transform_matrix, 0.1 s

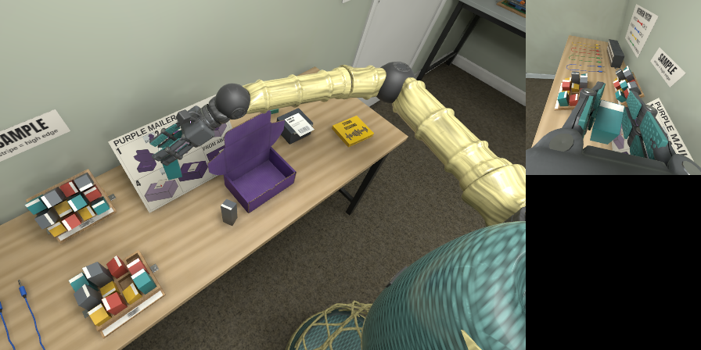R 802 227 398, 30 80 -51, 94 -35 0, 39. Base. Camera 253 371 1053, 41 -38 -83, -64 -77 4
matrix: 0.184 0.935 0.303 0.802 0.480 -0.354 0.803 0.227 0.858 -0.002 -0.514 0.398; gripper: 0.039
base: 0.000 0.000 0.000

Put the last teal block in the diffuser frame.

matrix: 0.153 0.956 0.252 0.786 0.490 -0.295 0.820 0.276 0.858 -0.003 -0.514 0.374; gripper: 0.030
